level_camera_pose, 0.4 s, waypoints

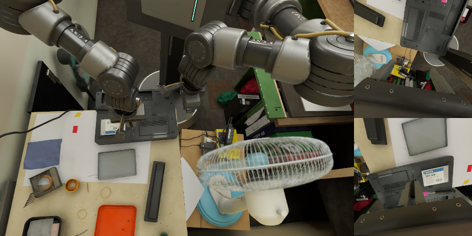R -102 672 243, -1 100 0, -99 -1 -12, 10. L 90 602 298, -1 100 0, -11 0 99, 92. Base. Camera 1529, 9 92 37, 99 -10 0
R474668311499600500401499488010 L522651324499600500489500599092 B500500500

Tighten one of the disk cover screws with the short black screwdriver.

R474665310500600500408500462000
